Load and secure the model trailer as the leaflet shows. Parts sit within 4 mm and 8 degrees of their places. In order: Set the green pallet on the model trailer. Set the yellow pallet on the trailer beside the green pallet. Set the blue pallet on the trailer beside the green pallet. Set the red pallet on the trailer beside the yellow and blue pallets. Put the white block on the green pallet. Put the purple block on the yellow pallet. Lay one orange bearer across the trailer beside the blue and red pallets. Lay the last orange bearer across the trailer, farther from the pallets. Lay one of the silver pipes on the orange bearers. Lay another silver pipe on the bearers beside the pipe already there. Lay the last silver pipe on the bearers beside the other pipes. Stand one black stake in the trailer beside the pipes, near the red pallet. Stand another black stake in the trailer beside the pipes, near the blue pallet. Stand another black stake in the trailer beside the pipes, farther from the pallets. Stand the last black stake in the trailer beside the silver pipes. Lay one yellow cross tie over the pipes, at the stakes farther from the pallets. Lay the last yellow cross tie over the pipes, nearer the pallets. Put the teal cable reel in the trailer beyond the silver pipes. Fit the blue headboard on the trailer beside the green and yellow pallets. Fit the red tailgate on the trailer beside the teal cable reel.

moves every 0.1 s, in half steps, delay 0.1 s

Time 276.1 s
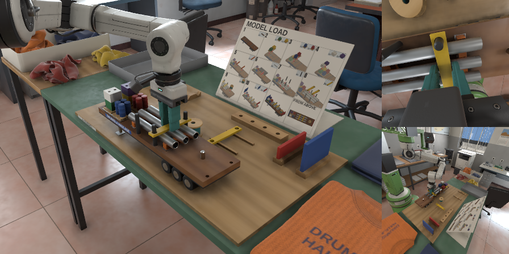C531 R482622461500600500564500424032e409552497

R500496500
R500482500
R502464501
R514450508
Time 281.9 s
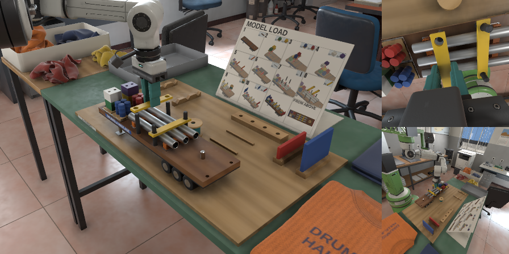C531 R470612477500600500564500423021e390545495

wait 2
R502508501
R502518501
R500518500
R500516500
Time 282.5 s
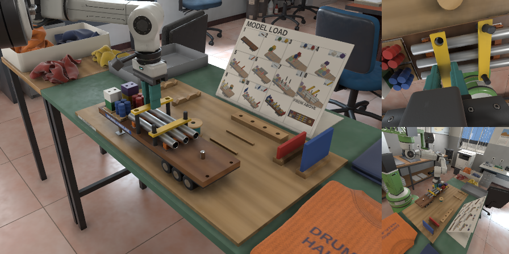C531 R470614477500600500564500423021e390546495

R500520500
R501526498
R501530498
R501528498
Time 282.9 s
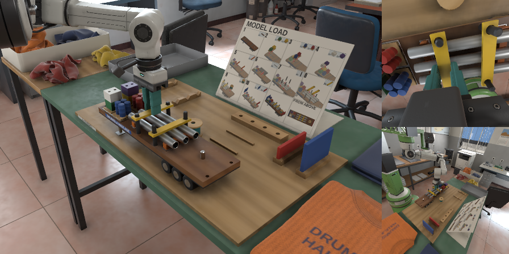C531 R470620477500600500564500423021e390550494

R500516500
hold
hold
R498502499500500500511
hold
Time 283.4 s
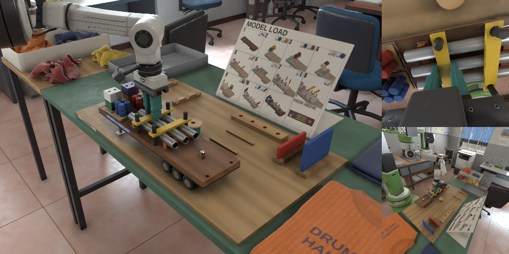C531 R470622477500600500564500423021e390551494

hold
R500500500
hold
hold
R500490500
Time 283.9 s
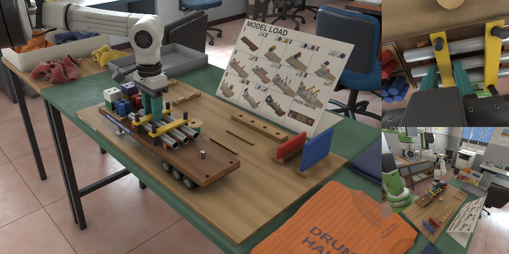C531 R470622477500600500564500423032e390551494

R500474500e500480504
R507456503e508470507
R520442508e515468510
R542446519500500500540e540468514
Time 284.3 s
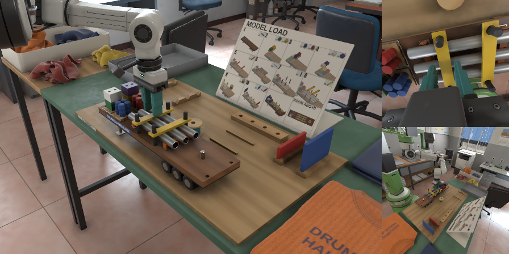C531 R471615477500600500564500423032e392546495

R569462532500500500540
R586488539500500500540
R590512540500500500540
R578538536500500500539
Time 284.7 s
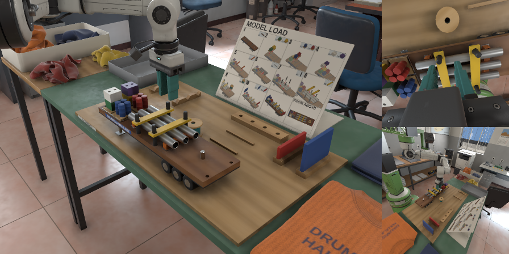C531 R486609484500600500564500423041e407544498

R560566528e557534497
R538582517e537540493
R522580509e523540492
R509566504
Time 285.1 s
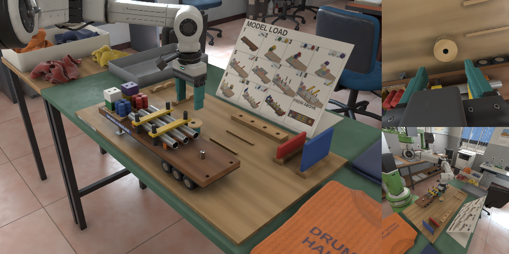C531 R497623489500600500564500423076e417552497

R502546501
R500526500
R500512500
hold
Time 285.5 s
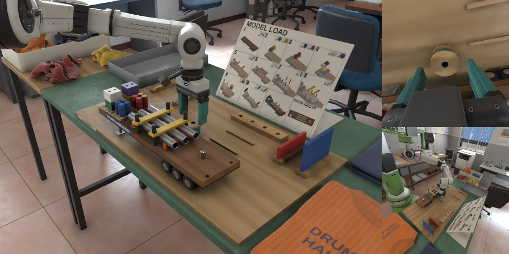C531 R498632490500600500564500423076e418556496

hold
hold
R499510502
R499522502
R500528500
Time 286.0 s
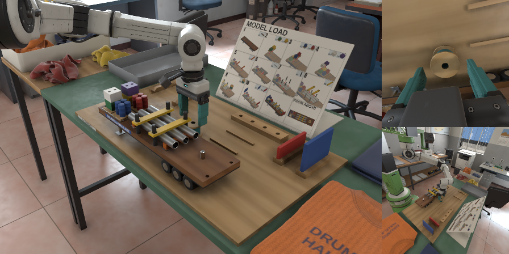C531 R498633490500600500564500423076e418558496

R501526498
R500516500
hold
R498500499
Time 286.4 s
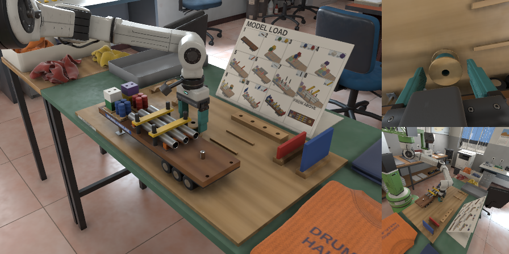C531 R498638490500600500564500423076e418560495

R498500499500500500460
R500500500500500500460
R500500500500500500460
hold
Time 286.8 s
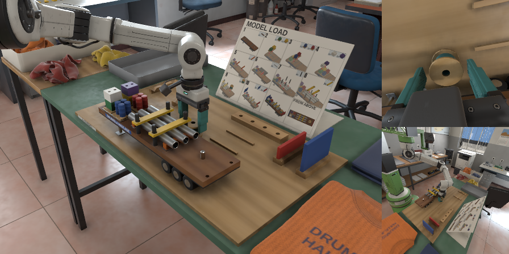C531 R498638490500600500564500423076e418560495

R500498500
R500498500500500500460
R500498500500500500460
R500500500500500500490
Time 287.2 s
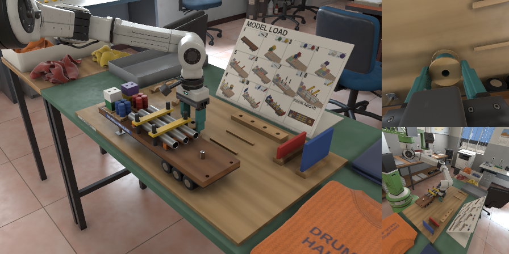C531 R498638490500600500564500423055e418560495

R500496500500500500490
R501482498500500500490
R501462498e497476507
R501438496e498462510
R504420491e500454511
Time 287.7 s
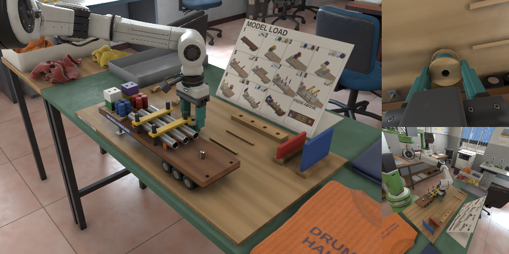C531 R498633490500600500564500423054e418555496

R511410478e509452510
R517410464e516456509
R525422443e528466505
R528440425e540472501
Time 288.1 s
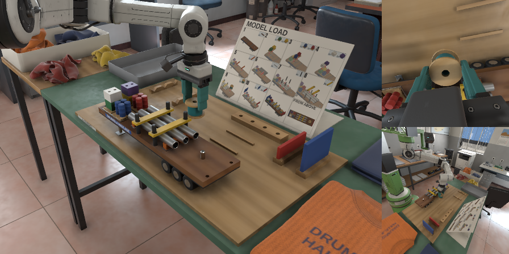C531 R501614484500600500564500423054e421546498

R527462412e548482498
R520478402e550494494
R511490397e549504491
R503496396e547506491
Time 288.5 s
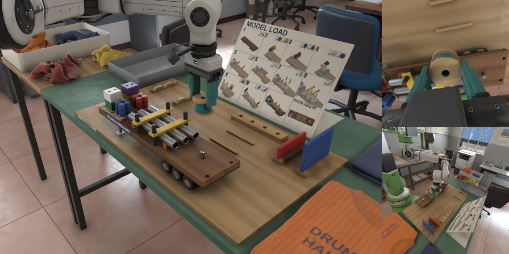C531 R506607465500600500564500423054e431544497

R493506398e543512489
R489512403e541514488
R488520418
R491528436
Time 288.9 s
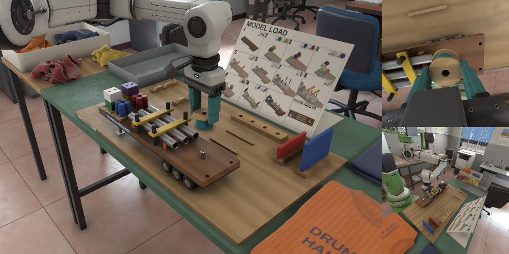C531 R504609444500600500564500423054e441547494

R494528461
R497526481
R499514493
hold
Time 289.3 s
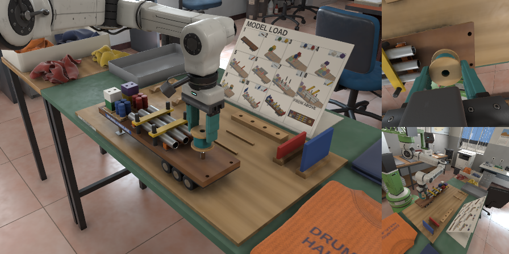C531 R503614436500600500564500423054e443551493

R500500500
hold
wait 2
R500508500
R500516500
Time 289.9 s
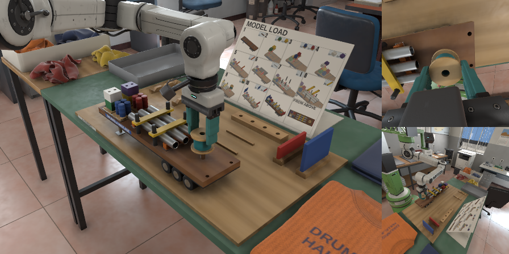C531 R503615436500600500564500423054e443552492

R500520500
R500520500
R500524500
R500528500e499512497
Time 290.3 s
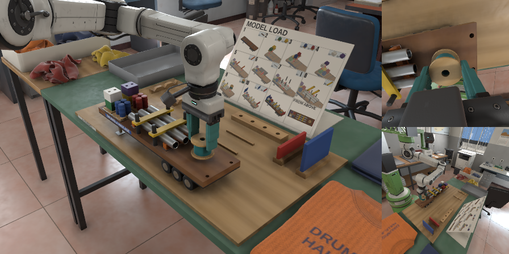C531 R503620436500600500564500423054e443555492

R500520500e500502500
hold
R500500500
R500500500500500500490
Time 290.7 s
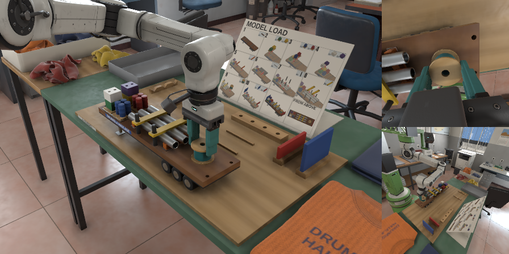C531 R503623436500600500564500423053e443555492

R500500500500500500515
hold
hold
hold
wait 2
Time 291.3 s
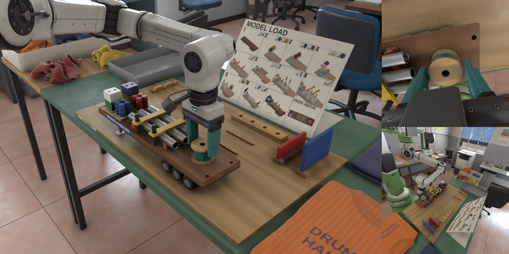C531 R503623436500600500564500423068e443555492

R500496500
R500480500
R500458500
R511436500
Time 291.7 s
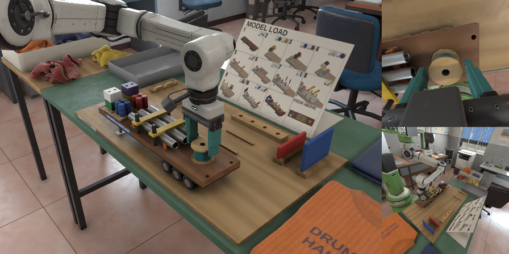C531 R504620437500600500564500423068e443553492

R525426501500500500460
R550434505
R574450508e553466485
R591470509e564476476
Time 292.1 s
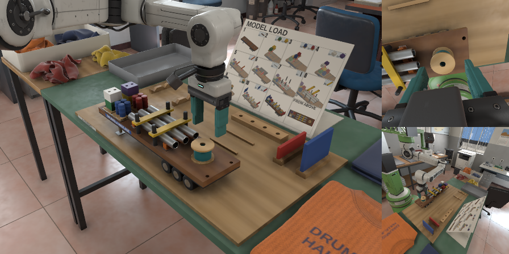C531 R511606437500600500564500423068e451545491

R600488510e566484470
R601502510
R603512511
R601518510
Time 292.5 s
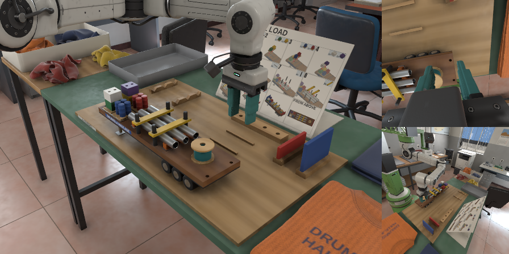C531 R532604440499600500564500423034e465544483

R601522510
R601524510
R599524512e568500439
R597524511
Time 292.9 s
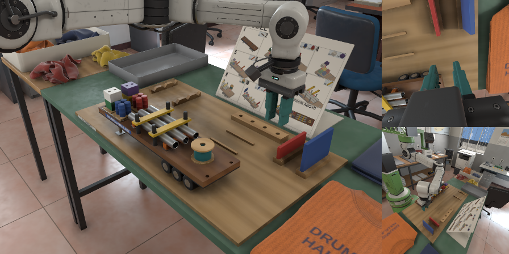C531 R554608442499600500564500423028e480545471

R594524512
R584526510
R568528508
R545526505
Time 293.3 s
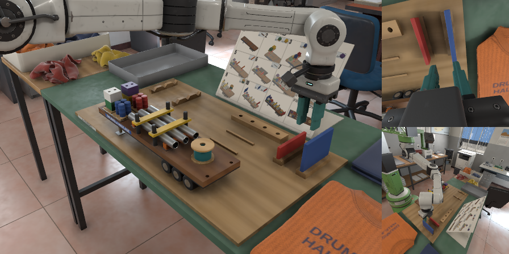C531 R573613444499600499564500423028e493546454

R526524504
R511514504
hold
R500500500
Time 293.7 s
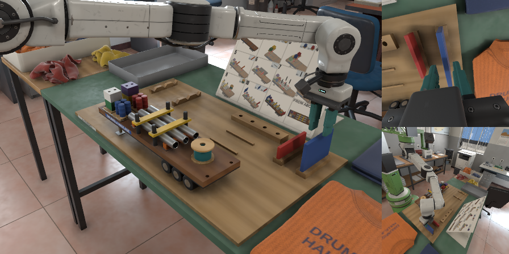C531 R578617444500600500564500423028e496548449

hold
hold
hold
R502512501
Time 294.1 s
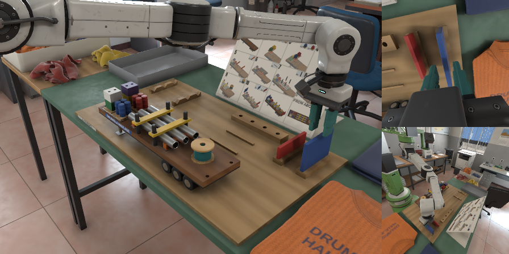C531 R578617444500600500564500423028e496548449

R503526503
R502534501
R500530500
R500518500
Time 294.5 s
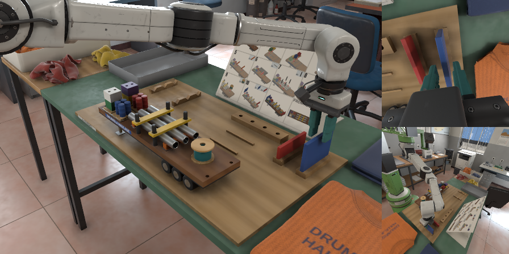C531 R578623445500600500564500423028e497551446

hold
hold
R500500500500500500472
hold
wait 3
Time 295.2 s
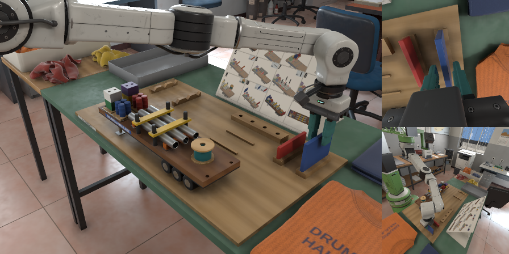C531 R578624445500600500564500423020e497551445

hold
hold
hold
R498498499
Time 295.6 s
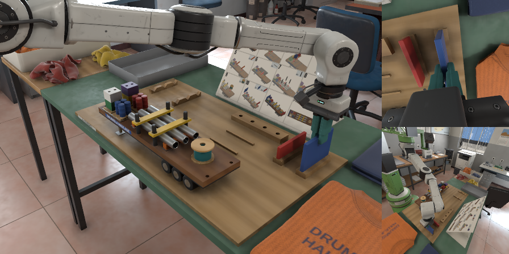C531 R578624445500600500564500423009e497551445

R498490499
R500480500
R501470498
R497464501
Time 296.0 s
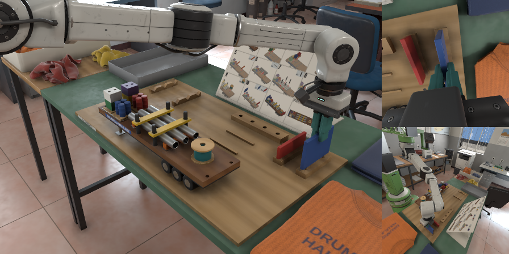C531 R578621445500600500564500423009e496549447

R481452510
R461444521e463474571
R435444534e442472595
R416452542e427478602
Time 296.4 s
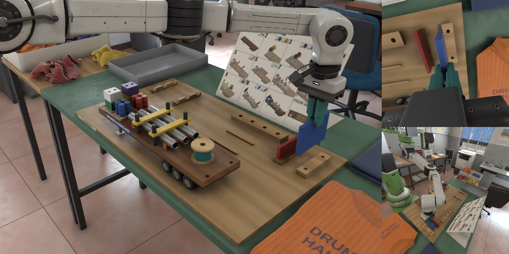C531 R571610449501600501564500423009e489544461

R406462546e416488598
R403468548e414490586
R403472549e411490577
R402474551e410488569
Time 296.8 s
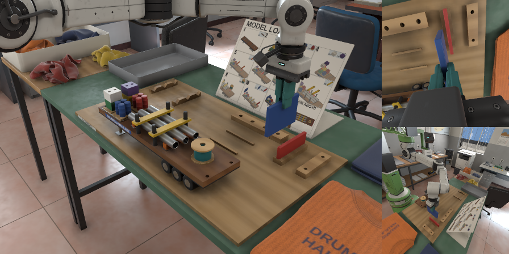C531 R551603459501600500564500423009e470542480

R401476549e406492562
R401476549e408492554
R403476549e406490546
R402478551e402492540
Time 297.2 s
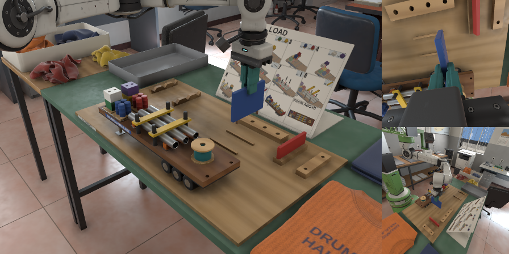C531 R530598469500600500564500423009e450540492

R400474551e395488536
R401476549e398490528
R403476549e399486522
R403476549
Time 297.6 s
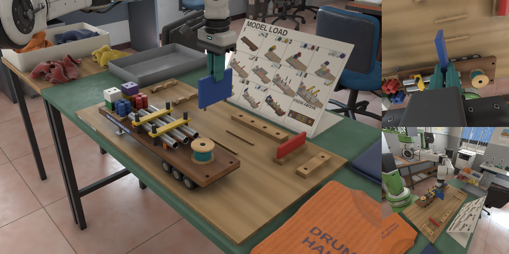C531 R509593480500600500564500423009e428537498

R403476549
R403476548
R403478549
R403478549e405516490
